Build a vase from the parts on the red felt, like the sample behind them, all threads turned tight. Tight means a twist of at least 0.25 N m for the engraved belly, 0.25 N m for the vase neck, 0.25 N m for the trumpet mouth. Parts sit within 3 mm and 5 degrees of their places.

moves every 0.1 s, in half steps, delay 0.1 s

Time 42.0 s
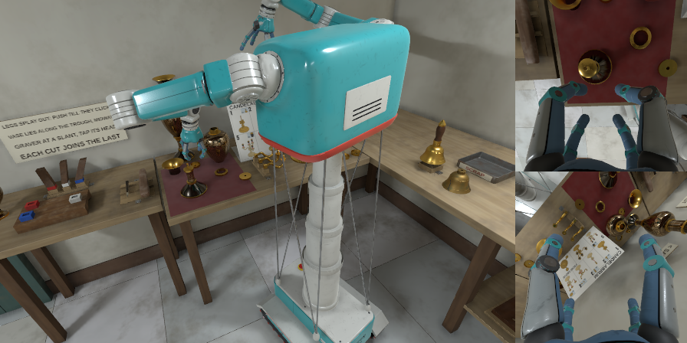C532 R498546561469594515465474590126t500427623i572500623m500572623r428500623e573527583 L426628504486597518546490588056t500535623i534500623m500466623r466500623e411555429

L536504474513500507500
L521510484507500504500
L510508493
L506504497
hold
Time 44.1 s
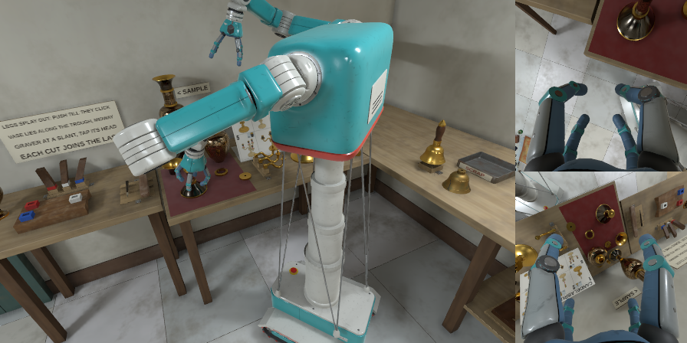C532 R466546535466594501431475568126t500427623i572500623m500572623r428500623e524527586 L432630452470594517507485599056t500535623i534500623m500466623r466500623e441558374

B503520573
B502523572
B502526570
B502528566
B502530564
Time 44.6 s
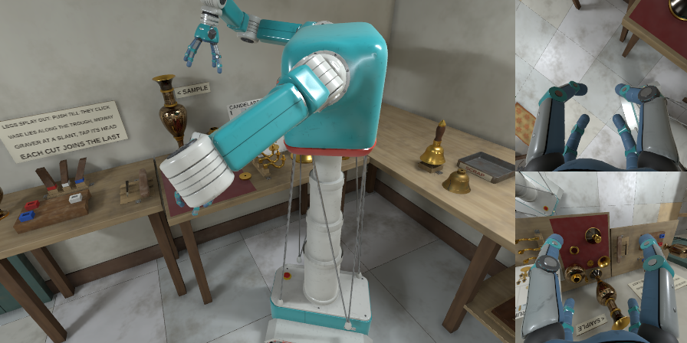C532 R447546509467594491414475544126t500427623i572500623m500572623r428500623e488527575 L440629420466594507478484596056t500535623i534500623m500466623r466500623e473558349

B502533551
B501535545
B500538537
B499540530
L500498500 B499541528
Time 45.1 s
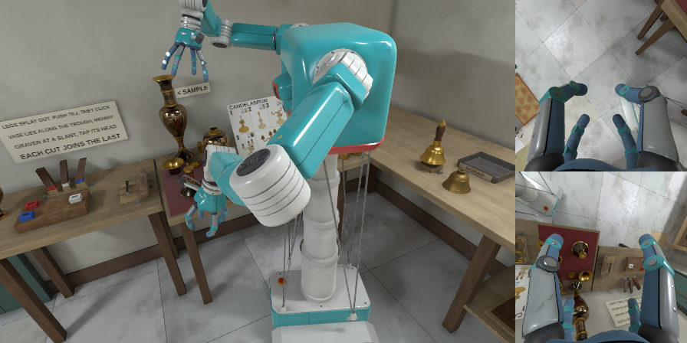C532 R438546486471594483406475523126t500427623i572500623m500572623r428500623e462527560 L452630398466594499455484588056t500535623i534500623m500466623r466500623e501558337

B499543520
B498544509
R500498503 L499498501 B497545499
hold
hold
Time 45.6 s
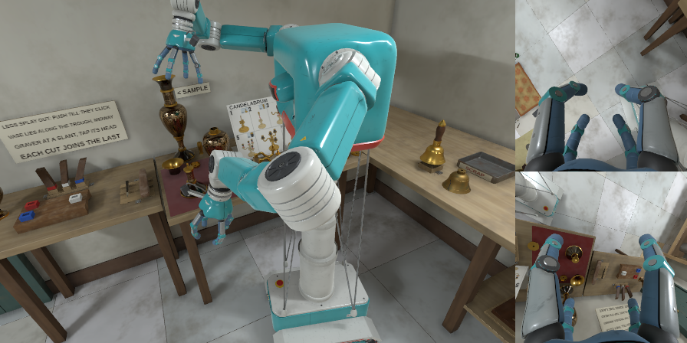C532 R435547478472594481404475515126t500427623i572500623m500572623r428500623e453527554 L456630391466594496448485584056t500535623i534500623m500466623r466500623e510558334

hold
L500498500
hold
hold
hold
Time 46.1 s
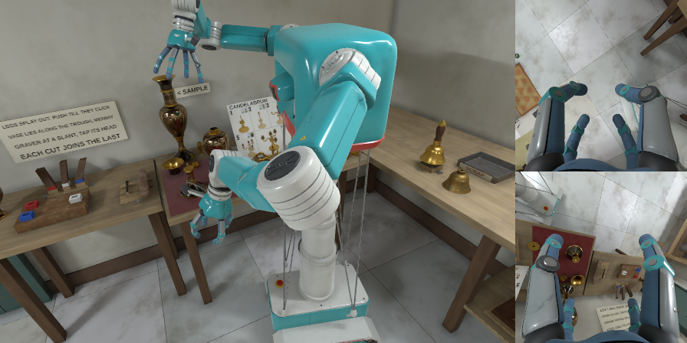C532 R435546479472594481404475515126t500427623i572500623m500572623r428500623e453527554 L456630392466594496449485584056t500535623i534500623m500466623r466500623e510558334

L500498500500502500500
L500498500
Rt500501500i499500500m500499500r501500500 B500500500
R506506506t500509500i491500500m500491500r509500500e502500510
R506522514501496501500t500512500i488500500m500488500r512500500e506494525
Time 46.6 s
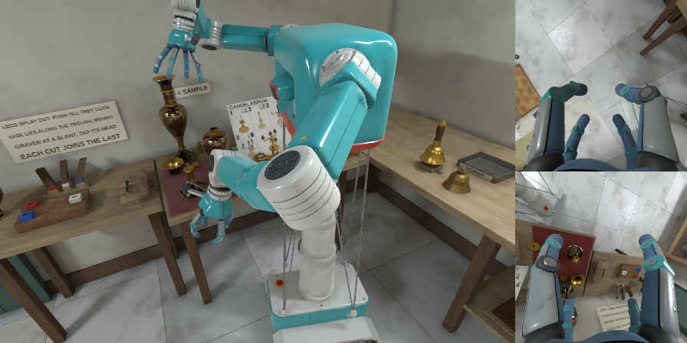C532 R435546480472594481405475517126t500428623i572500623m500572623r428500623e454527555 L455630393466594497450485585056t500535623i534500623m500466623r466500623e507558335

R514544517503492503500t500511500i489500500m500489500r511500500e506510534 L507498496500498500500
R530558523503488503500t500508499i490500499m500490499r510500499e506530539
R530574538506488503500t500506500i489500500m500489500r511500500 L506496500
R524584548507486504500t500505500i489500500m500489500r511500500 L496498504
R524590548509482505500t500505500i488500500m500488500r512500500 L494498503
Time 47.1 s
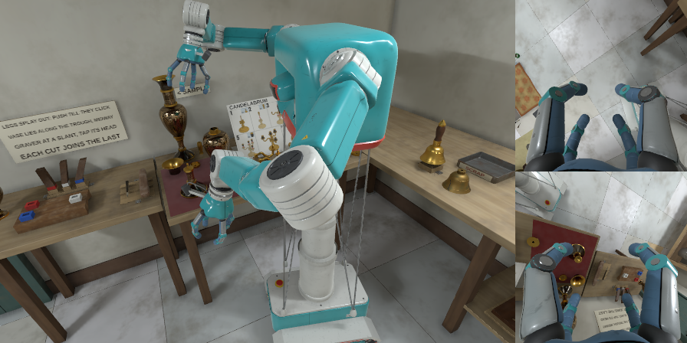C532 R440560485472594481404472507099t500443623i555500623m500555623r445500623e455532564 L457630391466594496449485584056t500535623i534500623m500466623r466500623e510558334

R529590545511480505500t500507500i496500500m500496500r504500500
R533588543511480505500t500508500i496500500m500496500r504500500
R532586545510478504500t500508500i497500500m500497500r503500500 L501496501500502500500
R528588546510476504500t500501500i490500499m500490499r510500499
R528588546511476505500t500514498i472500493m500472493r528500493
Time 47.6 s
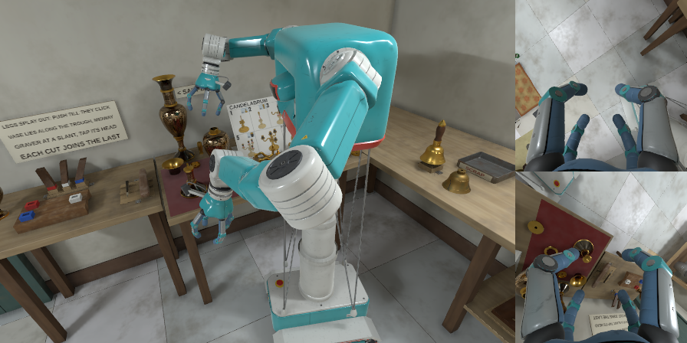C532 R447584497470594484406468487079t500453623i546500623m500546623r454500623e461546577 L456630392466594496449485585056t500535623i534500623m500466623r466500623e510558334

R529588545513476504500t500501500i498500500m500498500r502500500e533548540
R531588543513476504500t500501500i508500501m500508501r492500501e536548540 L503498500
R529588545513476504500
R529588545513474504500
R529588545511474503500i503500500m500503500r497500500
